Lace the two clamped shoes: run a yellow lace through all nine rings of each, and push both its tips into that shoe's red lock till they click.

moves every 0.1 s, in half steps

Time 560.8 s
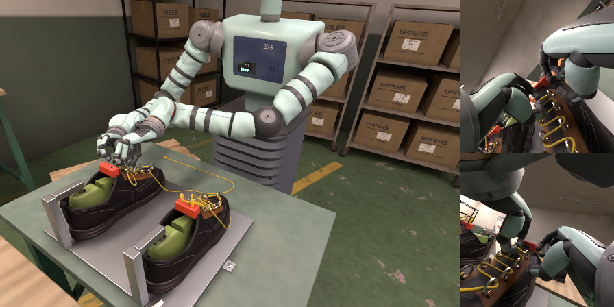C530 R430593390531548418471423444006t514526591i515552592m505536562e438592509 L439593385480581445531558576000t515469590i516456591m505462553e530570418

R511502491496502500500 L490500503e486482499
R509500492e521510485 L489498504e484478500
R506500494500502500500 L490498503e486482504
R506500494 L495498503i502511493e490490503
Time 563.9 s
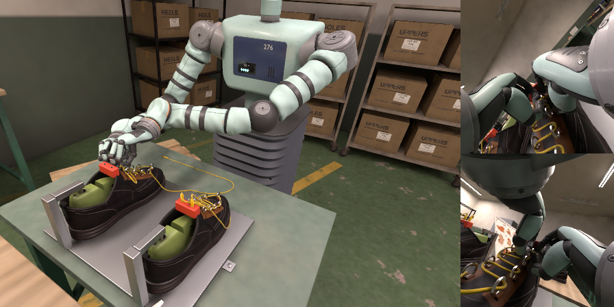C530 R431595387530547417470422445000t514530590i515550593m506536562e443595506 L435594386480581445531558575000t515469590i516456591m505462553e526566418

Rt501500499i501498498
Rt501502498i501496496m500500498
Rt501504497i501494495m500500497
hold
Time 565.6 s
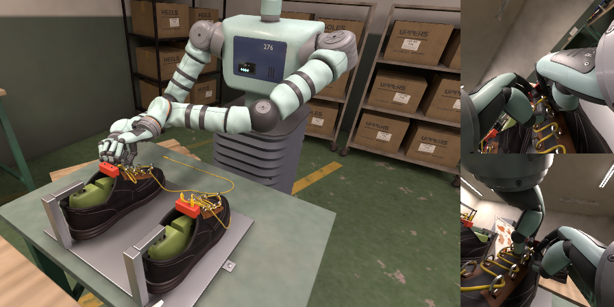C530 R430595387531547417472421445000t515534589i516545591m506538552e442595506 L435592387478581446531558575007t515475591i515448591m505462561e527565416

R480496509503498510500t500502499m500500501 L505476513506512510500t500499500e517488465
R481494511505504513500i500498499m500499502 L500482512508514514500e519492468
R486492513508514518500 L495490507510518517500e519494473
R494486510509520520500m500500502 L492494507511520519500t500499500
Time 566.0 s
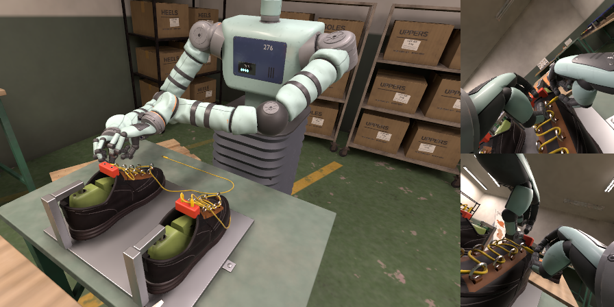C530 R426595389525552418477421443000t515534590i516545591m506537554e436591509 L435589389467582452533557575006t515474591i515448591m505463562e531563409

R497482511508520521500t501503499 L491496508513520518500
R491488517508522521500t501504498i501497498 L488500507512520516500
R485494518509524520500t501505498i501496498m500500499 L488502507509518516500
R490496515510518517500t501505497 L491502505508514514500
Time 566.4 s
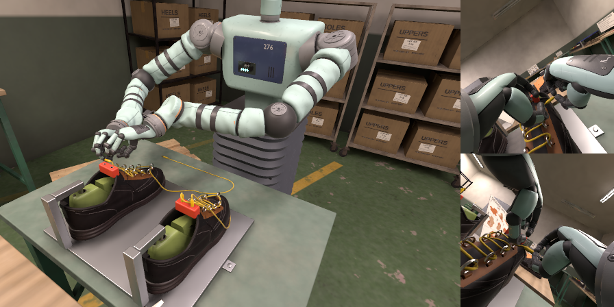C530 R422593392499560420479422441000t515534590i516545591m506538555e416571512 L431590391449579467537555574006t515474591i515448591m505463562e535563405

R498494508505510509500t500504498i500497499m500500498 L499498503505508509500
Rt500502499i500498499m500500499
Rm500500501
hold
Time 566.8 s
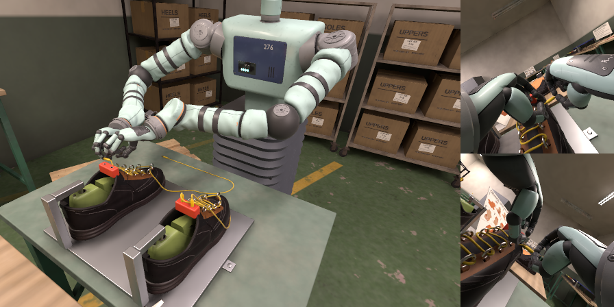C530 R422593393494562422480422440000t515534590i516545591m506538553e415569512 L430590392445578471538555574006t515474591i515448591m505463562e536563404

hold
hold
hold
L489504502498494492500
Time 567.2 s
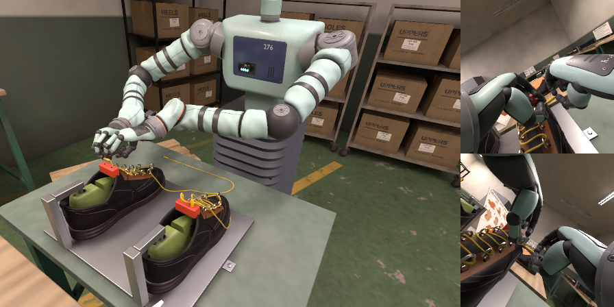C530 R422593393494562422480422440000t515534590i516545591m506538555e415569512 L430590392445578470538555574006t515474591i515448591m505463562e536563404

L479512503494490485500
L481512504496492489500
L490508499
L498504497499500498500
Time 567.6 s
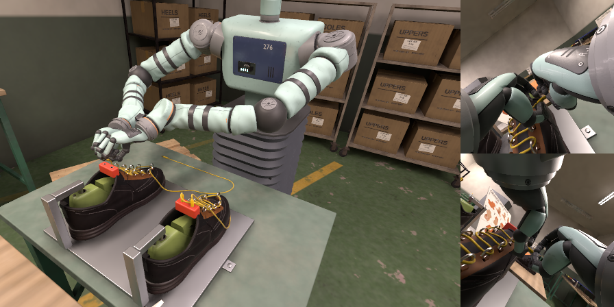C530 R421593393494562422480422440000t515534590i516545591m506538555e415569512 L426593391453581466538554575006t515474591i515448591m505463562e530561409

Lt500498500i500502501
Lt500496500i500504501
L502496503i501505500
Lt500497500i501506500
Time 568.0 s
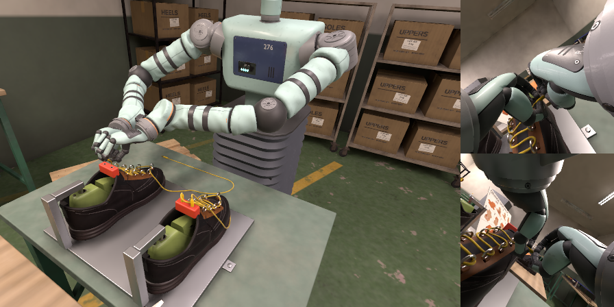C530 R422593393494562422480422440000t515534590i516545591m506538555e415569512 L426593391453581465539554575000t515470591i516452592m505463562e529561410

L501496502t500497500i501505500
Li500505500
Lt500499498i500502498
Lt501494496i501506495m500500498
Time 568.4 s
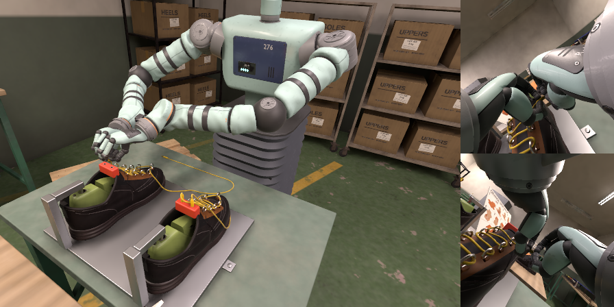C530 R422593393494562422480422440000t515534590i516545591m506538555e415569512 L426593391453581465539554575000t515470591i516455592m505463562e529561410

Lt501490493i502510492m500500497
Lt501489494
Rt500502499i500499500 Li502511494m500500497
R500498500t500501500i500499500 L501496502
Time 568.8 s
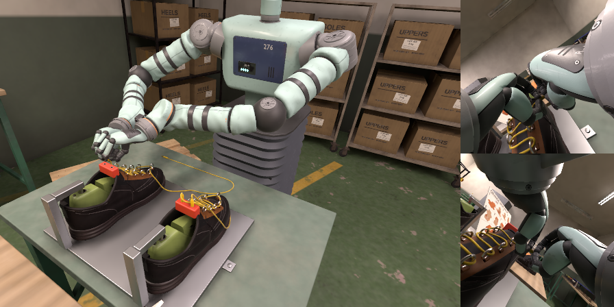C530 R422593393494562422480422440000t515534590i516545591m506538555e415569512 L426593391453581465539554575000t515468589i516455591m505463559e529561410

Rt500499500i500501500 Li502511493m500500497
Rt500498500i500502500
R496496505t500497500i500503500
R481494511t500497500i500503500 Lm500500498
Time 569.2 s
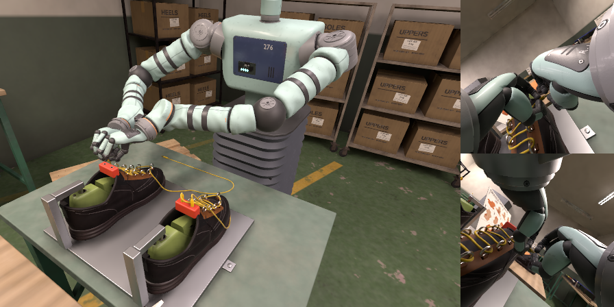C530 R420593394494562422480422440000t515531590i516548592m506538555e415569513 L425593391453581465539554575000t515468590i516456591m506463556e529561410

R462492522t499495500i499505500m500499503e491488521 L504490502495502499500
R442488539m500499504 L504476502484508493500
R444488551504500500500m500500505 L502464503477514488500m500499498e497472483
R470496557512502497500m499500504 L502460503473516486500e498466480
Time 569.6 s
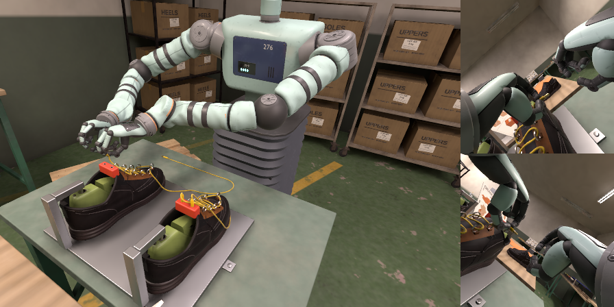C530 R409592403494564423479424438005t514527590i515552592m506537559e413565521 L425588392455579458548560564000t515468590i516456591m506463553e529558408

R504504558519504493500m499500503 L504460502472516484500e498468480
R534514559527506491500 L505460501472514484500
R551520560533508490500m500500502 L505462497473514486500
R557524562535508489500m500500501 L505466497473516486500
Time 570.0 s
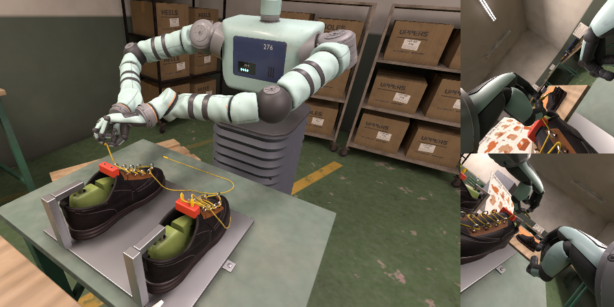C530 R415595415495577436472437427005t514527590i515552592m505536562e407551527 L426581391459575448560565547000t515468590i516456591m506462553e529552403

R559526565535508489500 L507470496472516484500
R559526565535508489500e491458501 L508478493472516484500
R561526564535506489500 L508484491473516486500
R560526563536506491500 L510488490475516485500
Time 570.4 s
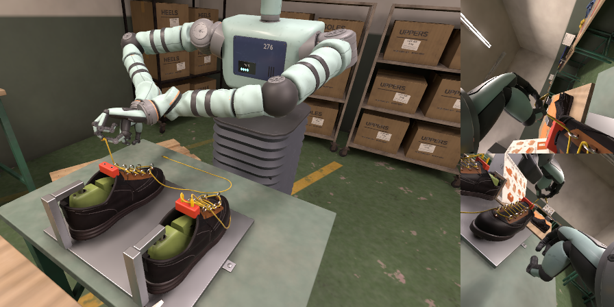C530 R429603431500592461462464415005t514527590i515553592m505536562e406542529 L427576389461566437573564522000t515468590i516456591m506462553e531546399

R561526562537508488500 L512492488475516485500e506468483
R561526562537508488500 L512494488472516484500
R558526559535506489500 L511494487472516484500
R554528557533506490500 L512494484473516486500
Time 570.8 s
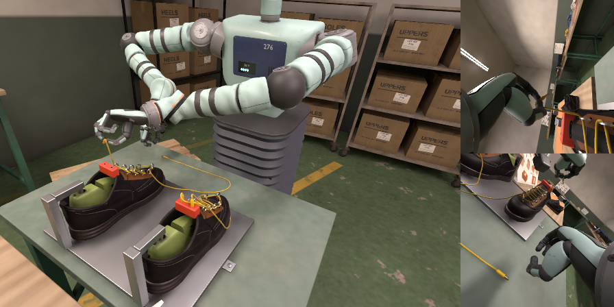C530 R441610446506599486455491411005t514527590i515553592m505536562e405542528 L429576385460557428582557499000t515468590i516456591m506462553e533539395

R545532546527506491500e500518484 L514496485473516486500
R525536523e502522487 L514496485473516486500
R508530507 L513496483473516486500t501489494i502512493
R504514502 L513496486472516484500
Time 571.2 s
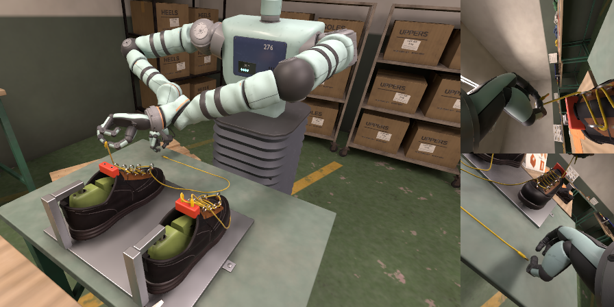C530 R445617450509599495453500412005t514527590i515553592m505536562e406547526 L431575381456545422587545477000t515468590i516456592m506462553e536534392

L514496485472516484500e503468494
L514496485475516485500
L513496483475514485500
L513498486472514484500
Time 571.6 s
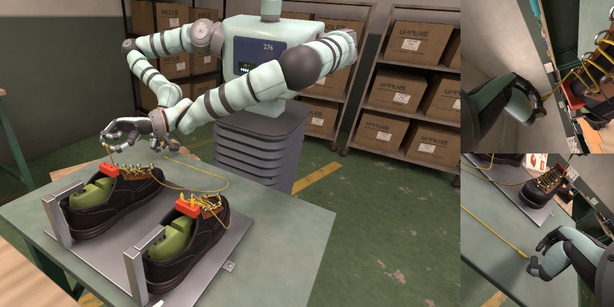C530 R445617451509599495453500412005t514527590i515553592m505536562e406547526 L433575378452536420587529461000t515468590i517456592m506462553e537527391

L511502487472516484500
L508508491473516486500
L507514496473516486500e491490505
L506516499476514486500e488492507
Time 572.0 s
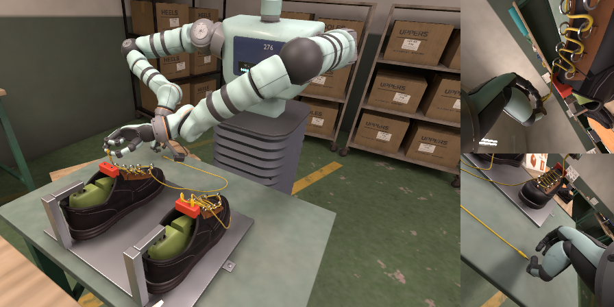C530 R445617450509599495453500412005t514527590i515553592m505536562e406547526 L435578376445523420583507445000t515468590i517456592m506462553e537524390

L504512500482510489500
L503506501490506494500
hold
hold
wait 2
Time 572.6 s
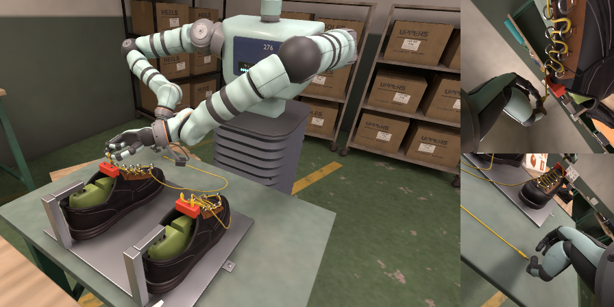C530 R445617450509599495453500412005t514527590i515553592m505536562e406547526 L435579376443520420581500442000t515468590i517456592m506462553e536523391

R509508495
R517518490
R520522491
R520522491
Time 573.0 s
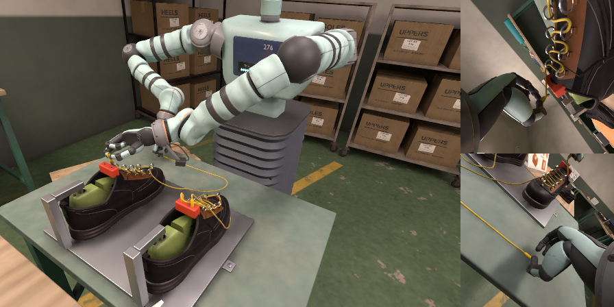C530 R448621449509599495453500412005t514527590i515553592m505536562e407552524 L435579376443520420581500442000t515468590i517456592m506462553e536523391

R513518495
R506514499t500502501i500497500
Rt501504500i501495500
R501502502i501495500
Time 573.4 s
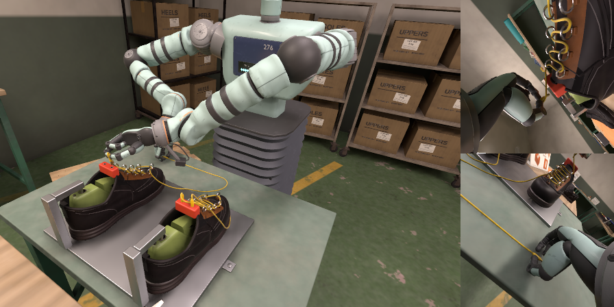C530 R449624448509599495453500412002t514528590i515550592m505536562e408556522 L435579376443520420581500442000t515468590i517456592m506462553e536523391

Rt500503500i500495500
Ri500496500
Rt500502500i501496500
Rt500499500i500499500
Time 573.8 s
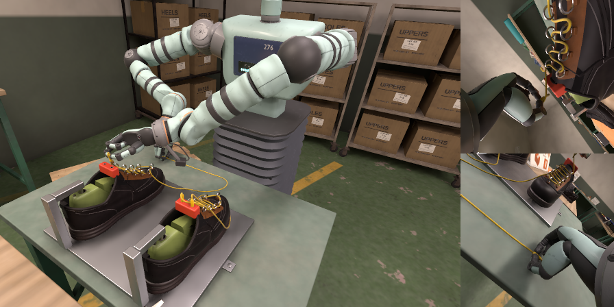C530 R449624448509599495453500412000t515531590i516546591m505536562e408556523 L435579376443520420581500442000t515468590i517456592m506462553e536523391

Rt501504497i501495497m500500498
Rt501509495i501492495m500500497
Rt501510495i502491495
Rt501510495i502490494m500500497
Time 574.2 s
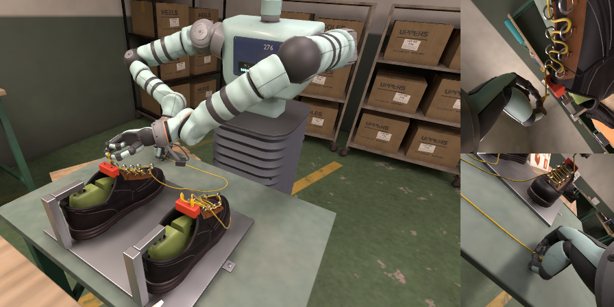C530 R449625448509599495453500412000t515532589i516545590m505536559e408556523 L435579376443520420581500442000t515468590i517456592m506462553e536523391

R502494503t501510495
R502474503497502495500m500500497
R499450498492502486500i502490494
R493440488485502479500
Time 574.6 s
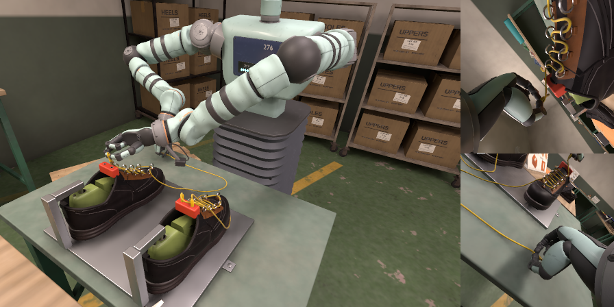C530 R449619448514599492452500412000t515532589i516544591m505536556e407552525 L434579376443520420581500442000t515468590i517456592m506462553e536523391

R483440475481504476500m500500498 L504496502
R472450461479506473500e491452512
R466462450478506471500e494466506
R465466444478504471500t501511494m500501498e497482502
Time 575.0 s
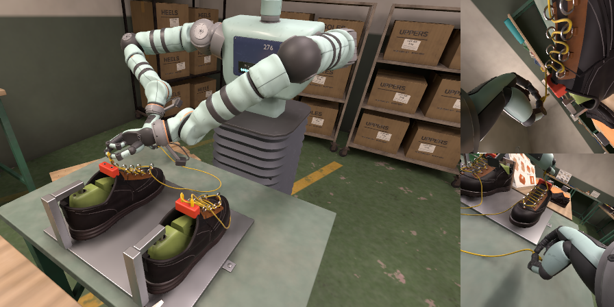C530 R445610441531593479449497414000t515532590i516544591m505536555e405542528 L435579376443520420581500442000t515468590i517456592m506462553e536523391

R462466443476504470500e499492498
R465466444476506470500
R466466446478506471500
R465468444478506471500
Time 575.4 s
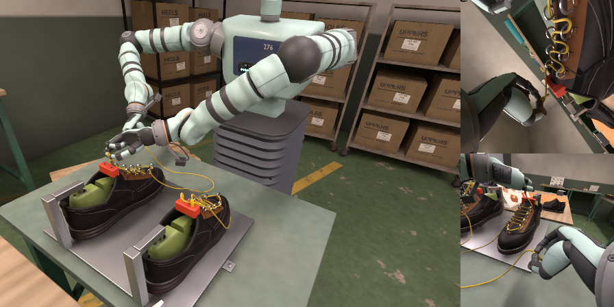C530 R437602427549578463445495417000t515532590i516545591m505537553e405541527 L435579376443520420581500442000t515468590i517456592m506462553e536523391

R465468444476506470500
R467466443476506470500
R465468444478506471500
R465468444478506471500
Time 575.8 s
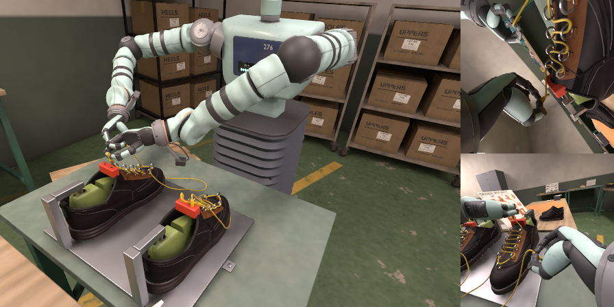C530 R428594412565555447440495420000t515532590i516545591m505537553e405545522 L435579376443520420581500442000t515468590i517456592m506462553e536523391

R468470445477506472500
R469470442477506472500
R470470444478506471500
R475474445478506471500
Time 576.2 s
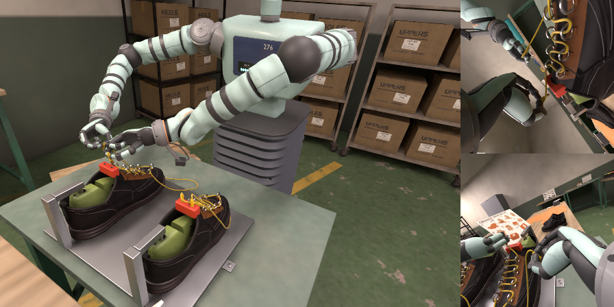C530 R420587399572529438436496423000t515532590i516545591m505537553e406551513 L435579376443520420581500442000t515468590i517456592m506462553e537523391

R485482446479506473500
R496490449479508473500
R504496451478508471500
R510500457480506474500
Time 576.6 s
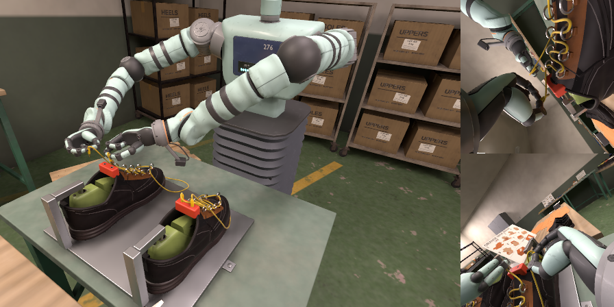C530 R418584387573502432432498427000t515532590i516545591m505537553e411561503 L435579376443520420581500442000t515468590i517456592m506462553e537523391

R512500465483506480500
R508498482490504487500
R504498495
hold
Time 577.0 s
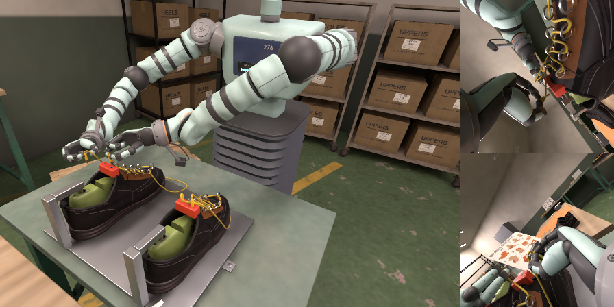C530 R419584382571489431430500428000t515532590i516545591m505537553e415567497 L435579376443520420581500442000t515468590i517456592m506462553e536523391

hold
hold
hold
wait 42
Rt502510495
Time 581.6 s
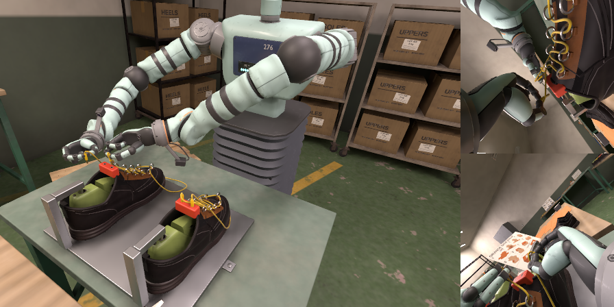C530 R419584382571490430430500428000t515532590i516545591m505537553e415567497 L435579376443520420581500442000t515468590i517456592m506462553e536523391

hold
hold
hold
hold
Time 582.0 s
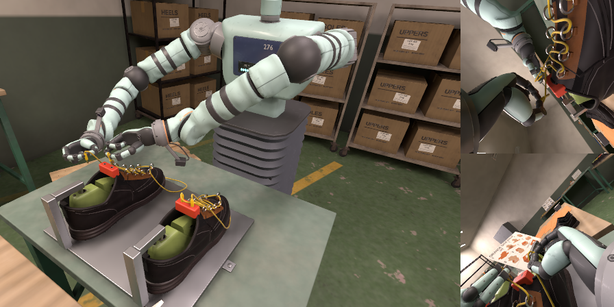C530 R419584382571490430430500428000t515532590i516545591m505537553e415567497 L435579376443520420581500442000t515468590i517456592m506462553e536523391

hold
hold
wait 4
L503496501501500502500
L503498501500500504500
